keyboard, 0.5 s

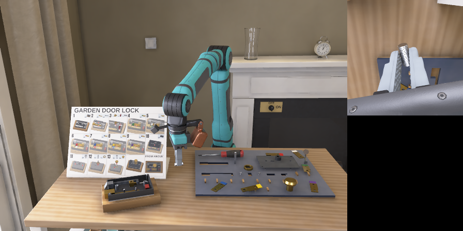R 3 566 1094, 1 100 0, -17 0 99, 13. Camera 681, -1 33 94, 100 3 0

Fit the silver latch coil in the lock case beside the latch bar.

> a106 f19 s16 q2 x13
